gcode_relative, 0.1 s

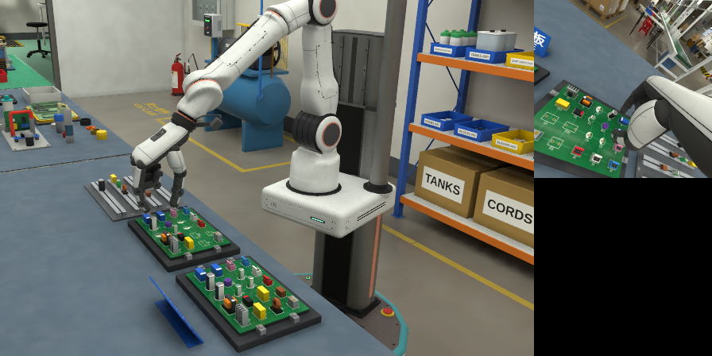R 580 -95 83, -2 3 -100, 93 -36 -3, 28, tips 21 32 177, 21 101 178, 9 62 101, -14 58 89, -31 57 80. Base. Camera 1355 882 605, -72 -60 -35, -64 76 3

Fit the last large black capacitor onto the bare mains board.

G91 G1 X-3.1 Y-23.1 Z0.0
M100 (middle) 0.0 -0.1 1.7
M100 (ring) 0.0 0.0 1.3
